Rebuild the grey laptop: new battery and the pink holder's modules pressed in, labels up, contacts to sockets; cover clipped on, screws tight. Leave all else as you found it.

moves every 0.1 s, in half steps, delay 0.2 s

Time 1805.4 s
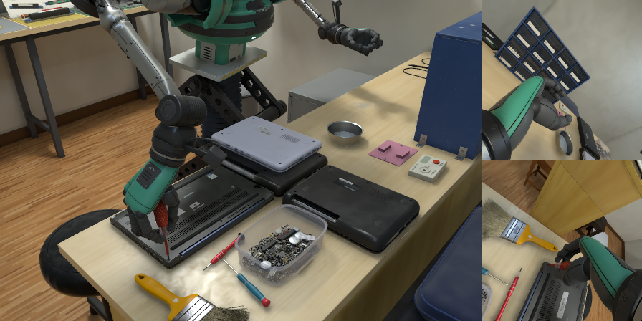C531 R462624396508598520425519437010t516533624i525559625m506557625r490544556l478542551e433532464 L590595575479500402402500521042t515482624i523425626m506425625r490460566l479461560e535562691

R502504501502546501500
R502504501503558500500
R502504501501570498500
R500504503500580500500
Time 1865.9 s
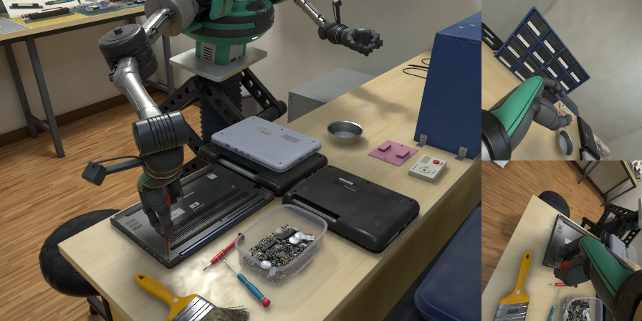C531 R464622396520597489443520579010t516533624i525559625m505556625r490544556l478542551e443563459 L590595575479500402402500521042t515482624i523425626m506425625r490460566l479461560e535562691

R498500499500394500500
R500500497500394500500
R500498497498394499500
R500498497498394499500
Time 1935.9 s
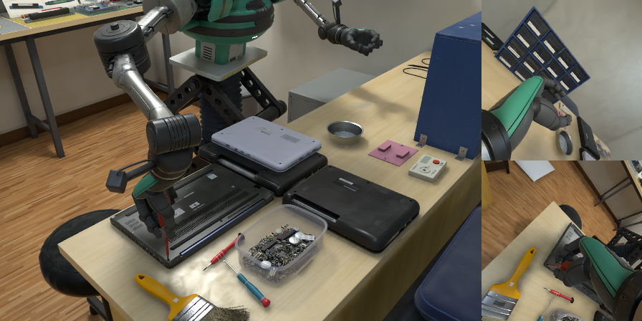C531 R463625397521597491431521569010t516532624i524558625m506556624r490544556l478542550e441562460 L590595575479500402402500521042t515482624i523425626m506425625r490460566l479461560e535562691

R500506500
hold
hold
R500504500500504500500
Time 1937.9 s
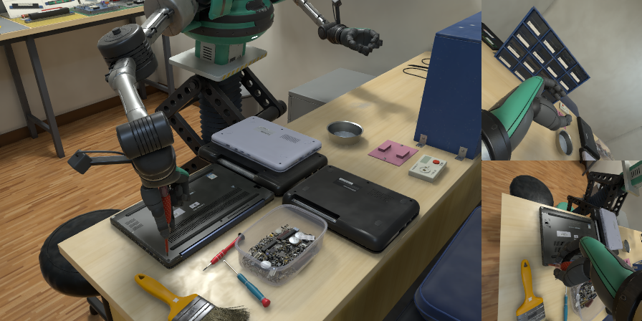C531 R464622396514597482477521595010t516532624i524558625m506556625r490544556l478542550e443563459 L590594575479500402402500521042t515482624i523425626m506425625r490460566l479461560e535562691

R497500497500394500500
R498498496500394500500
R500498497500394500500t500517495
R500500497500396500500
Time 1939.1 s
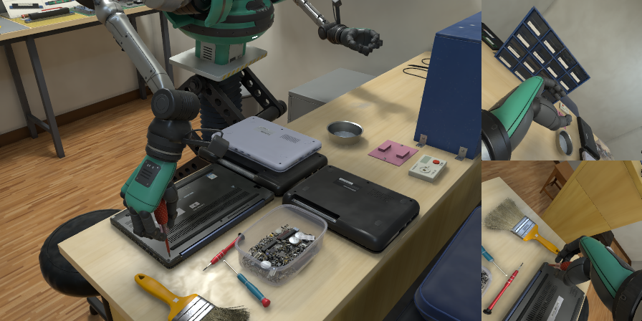C531 R462622395504597523447521418010t516532624i524558625m506556625r490544556l478542550e431527466 L590594575479500402402500521042t515482624i523425626m506425625r490460566l479461560e535562691

R501498496497406497500
R501498496497436497500
R500498497498472499500
hold
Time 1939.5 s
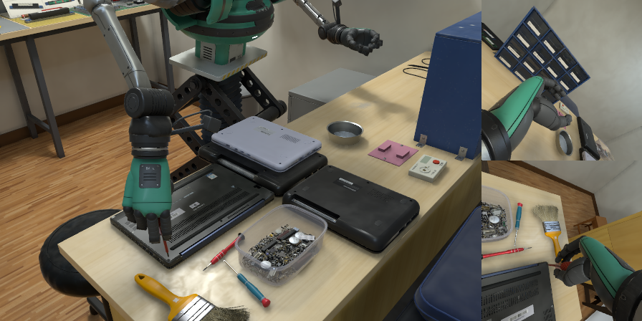C531 R462623395488597520516521404010t516532624i524558625m506556625r490544556l478542550e428523470 L590595575479500402402500521042t515482624i523425626m506425625r490460566l479461560e535562691

hold
R502504501
R502510501
R502510501
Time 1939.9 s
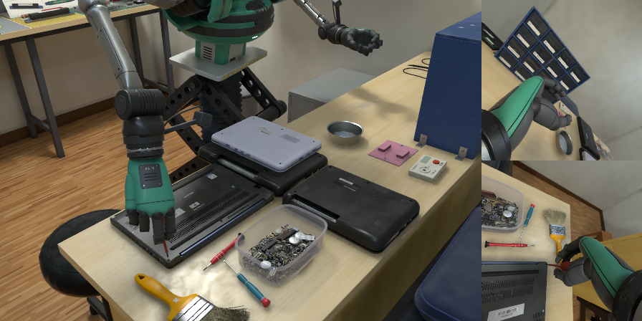C531 R462622394486597517528521406010t516532624i524558625m506556625r490544556l478542550e427523470 L590595575478500402402500522042t515482624i523425626m506425625r490460566l479461560e535562691

R500506500
R500502500
hold
hold
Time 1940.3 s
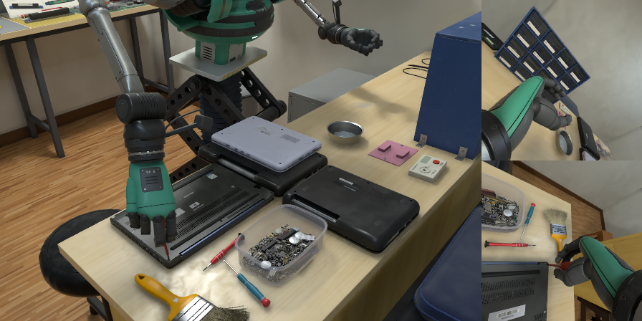C531 R462624394486597517527521406010t516532624i524558625m506556625r490544556l478542550e427524470 L590594575479500402402500521042t515482624i523425626m506425625r490460566l479461560e535562691

R500504500500508500500
R500504500500522500500
R499504502500540500500
R499504502502554501500
R499504502503560500500
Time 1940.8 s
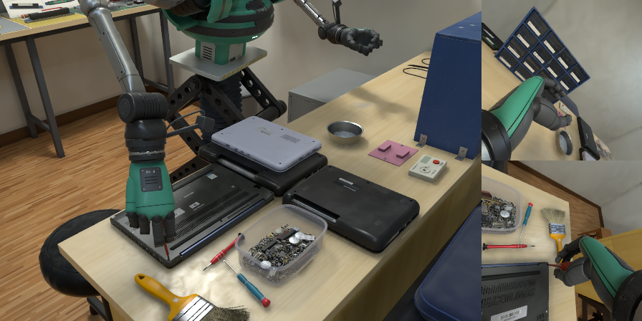C531 R462624394487598518521520404010t515532624i524558625m506556625r490544556l478542550e428524469 L590594575479500402402500521042t515482624i523425626m506425625r490460566l479461560e535562691

R499506502500560500500
R499506502500546500500
hold
R500506500502506501500
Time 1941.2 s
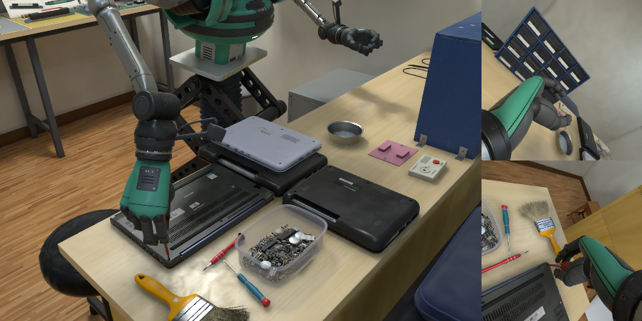C531 R462624395496598522481521404010t515532624i524558625m506556625r490544556l478542550e430524468 L590595575479500402402500521042t515482624i523425626m506425625r490460566l479461560e535562691

hold
hold
R500506500500508500500
R499504502500524500500
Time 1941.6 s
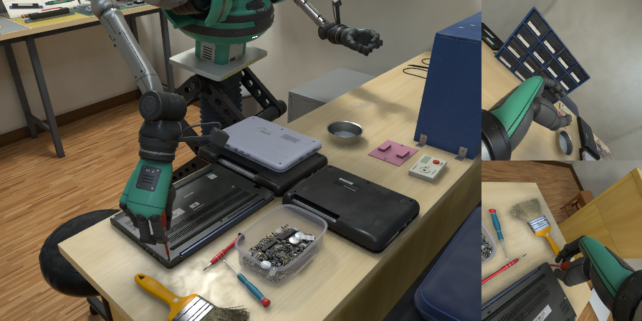C531 R462624395498597522472521406010t515532624i524558625m506556625r490544556l478542550e431524467 L590595575479500402402500521042t515482624i523425626m506425625r490460566l479461560e535562691

R499504502501540498500
R499506502501554498500
R499504502502560501500
R499504502502560501500
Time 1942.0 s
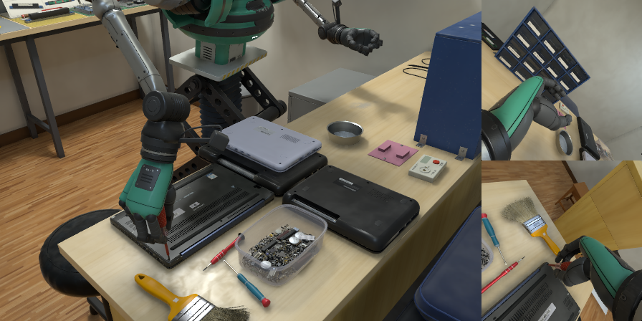C531 R462624395502598522457521412010t515532624i524558625m506556625r490544556l478542550e431525466 L590595575479500402402500521042t515482624i523425626m506425625r490460566l479461560e535562691

R499506502502546501500
R499504502500524500500
hold
hold
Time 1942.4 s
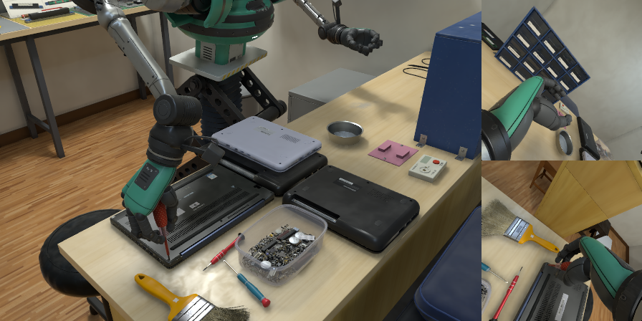C531 R462624395510597520427521435010t515532624i524558625m506556625r490544556l478542550e433531464 L590595575479500402402500521042t515482624i523425626m506425625r490460566l479461560e535562691

R498504499502502501500
R500506500502516501500
R499506502500532500500t502518494
R497504503500548500500
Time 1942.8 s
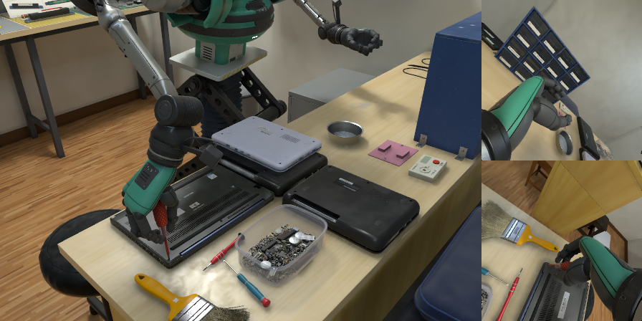C531 R462624396511597520424521438010t515532624i524558625m506556625r490544556l478542550e433531464 L590595575479500402402500521042t515482624i523425626m506425625r490460566l479461560e535562691

R497504503502558501500
R500506503502560501500
R500506503502554501500
R500504503500534500500
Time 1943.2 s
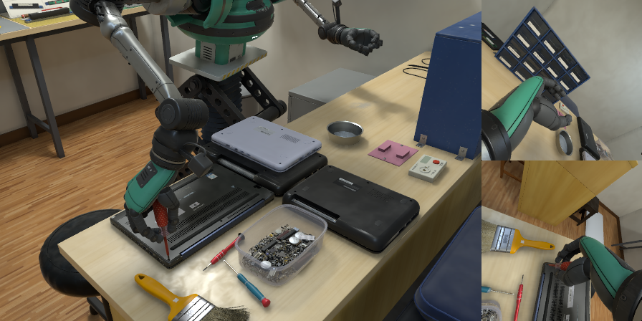C531 R462624396516598515409521464010t516532624i524558625m506556625r490544556l478542550e433537463 L590595575479500402402500521042t515482624i523425626m506425625r490460566l479461560e535562691

R499506502500514500500
hold
hold
R500504500502508501500
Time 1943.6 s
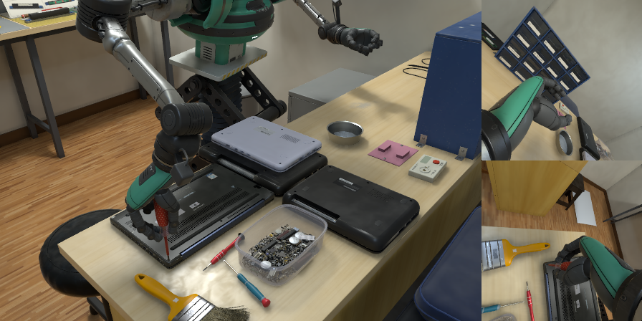C531 R462624396519598510403521489010t516532624i524558625m506556625r490544556l478542550e434544462 L590595575479500402402500521042t515482624i523425626m506425625r490460566l479461560e535562691

R500504500502522501500
R500504500500540500500
R502504501500556500500
R502506501500562500500
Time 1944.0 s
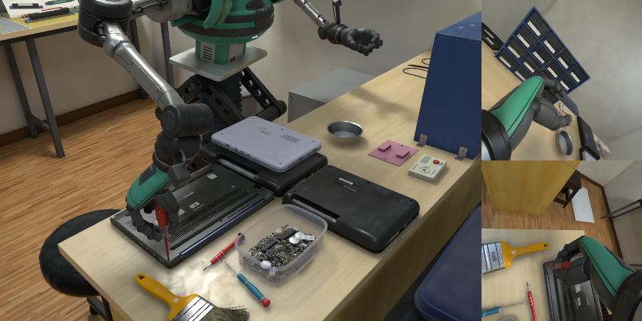C531 R462624396520598509402520496010t516532624i524558625m506556625r490544556l478542550e434546461 L590595575479500402402500521042t515482624i523425626m506425625r490460566l479461560e535562691

R503504503500560500500
R503504503502544501500
R502506501502522501500
hold
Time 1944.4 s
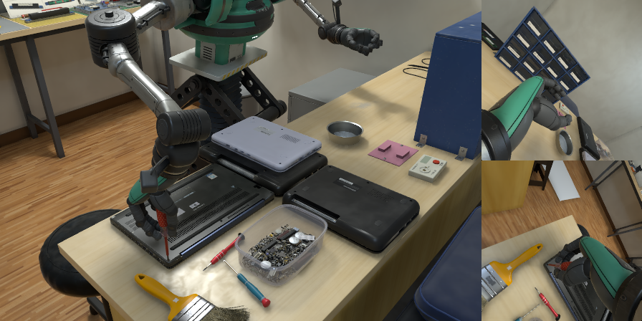C531 R463624396522598500409521535010t516532624i524558625m506556625r490544556l478542550e437557461 L590594575478500402402500522042t515482624i523425626m506425625r490460566l479461560e535562691

hold
R500504500500504500500
R500504500500516500500
R500506500501532498500
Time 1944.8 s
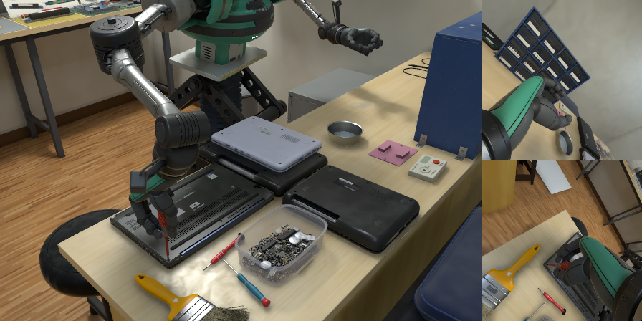C531 R463624397521598498413520544010t516532624i524558625m506556625r490544556l478542550e438559461 L590595575479500402402500521042t515482624i523425626m506425625r490460566l479461560e535562691

R502506501501548498500
R503504500501558498500
R503504500502560501500
R503506500502554501500
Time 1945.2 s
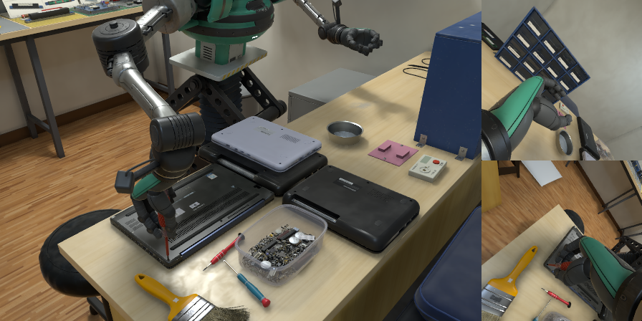C531 R463625397521598494424521561010t516532624i524558625m506556625r490544556l478542550e440562460 L590595575479500402402500521042t515482624i523425626m506425625r490460566l479461560e535562691

R502506501500534500500
R500504500500514500500i498492498
hold
hold
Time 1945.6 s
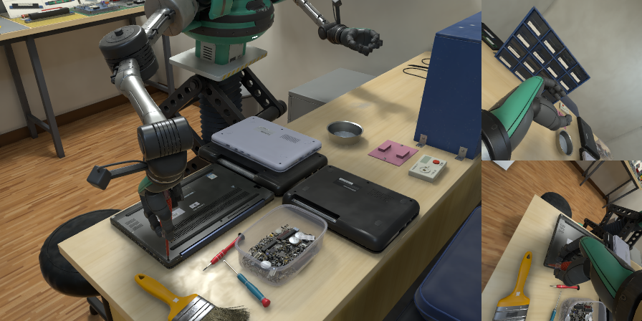C531 R464625396517598487450520584010t516532624i524558625m506556625r490544556l478542550e443564460 L590595575479500402402500521042t515482624i523425626m506425625r490460566l479461560e535562691

R500506500501502498500
R500506500501516498500
R500504500500532500500
R502504501502548501500
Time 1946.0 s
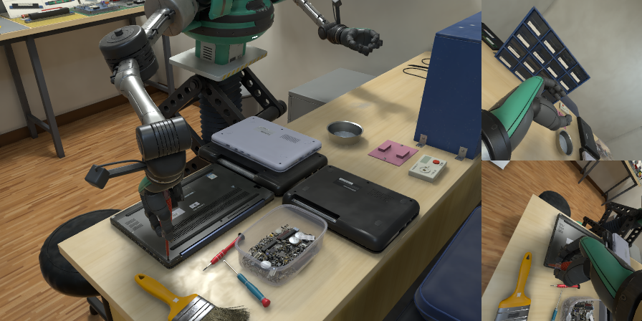C531 R463625396517598487452520585010t516532624i524558626m506556625r490544556l478542550e444564460 L590595575479500402402500521042t515482624i523425626m506425625r490460566l479461560e535562691

R500506500502558501500
R500506500501560498500
R500506500501556498500
R500506500502536501500
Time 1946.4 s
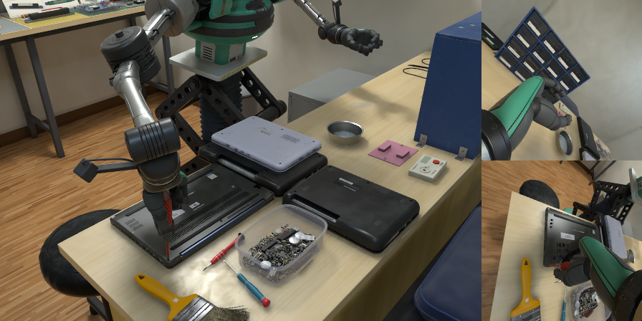C531 R464625396512598482480520596010t516532624i524558626m506556625r490544556l478542550e444565460 L590595575479500402402500521042t515482624i523425626m506425625r490460566l479461560e535562691

R500506500502514501500
hold
hold
R497492500
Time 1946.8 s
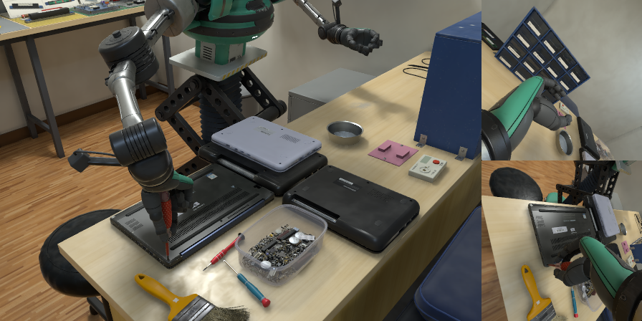C531 R464625396507598479506520598010t516532624i524558626m506556625r490544556l478542550e443565460 L590595575479500402402500521042t515482624i523425626m506425625r490460566l479461560e535562691

R497480500500492500500
R498482499500456500500
R499492502500418500500
R499498502500398500500
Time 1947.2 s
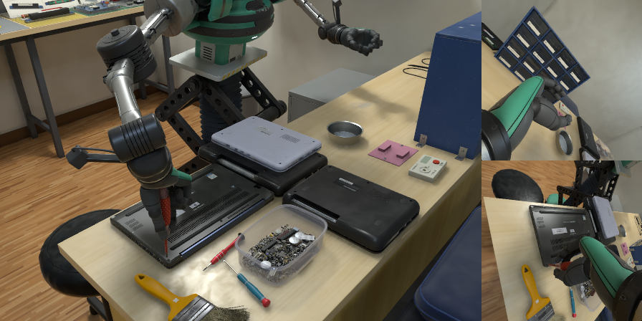C531 R463622396508598480500520598010t516532624i524558626m506556625r490544556l478542550e442564460 L590594574478500402402500522042t515482624i523425626m506425625r490460566l479461560e535562691

R497500500500394500500
R497500497500394500500
R497500497498394499500
R497498497498394499500
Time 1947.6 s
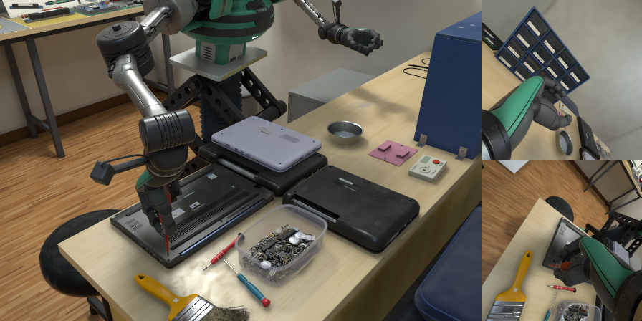C531 R464622396520598491435520573010t516532624i524558626m506556625r490544556l478542550e442562460 L590595575479500402402500521042t515482624i523425626m506425625r490460566l479461560e535562691

R497498497500394500500
R498498496500396500500
R500500497500396500500
R500500497498394499500e485410516
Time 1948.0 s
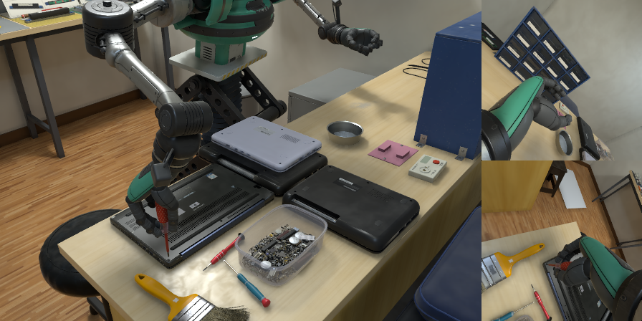C531 R463622396521597508402521507010t516532624i524558626m506556625r490544556l478542550e435551461 L590594575479500402402500521042t515482624i523425626m506425625r490460566l479461560e535562691

R498498496498394499500
R499498494498396499500
R501498496498396499500
R501498496498394499500
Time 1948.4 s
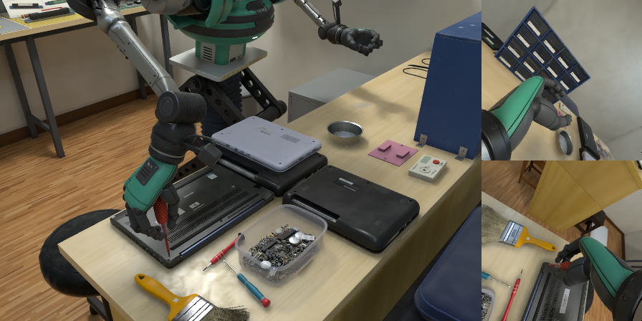C531 R462622395510597520426521436010t516532624i524558626m506556625r490544556l478542550e432533464 L590595575479500402402500521042t515482624i523425626m506425625r490460566l479461560e535562691

R501498496498396499500
R503500497498400499500t500517495
R503500497497406497500
R501498496497434497500
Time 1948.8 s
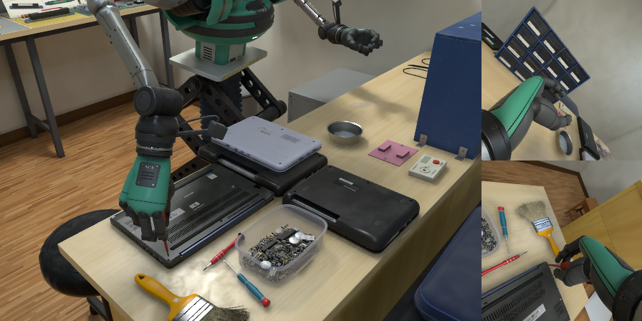C531 R462622395493597522491522403010t516532624i524558626m506556625r490544556l478542550e429524468 L590594575479500402402500521042t515482624i523425626m506425625r490460566l479461560e535562691

hold
R501498498500494500500
hold
hold
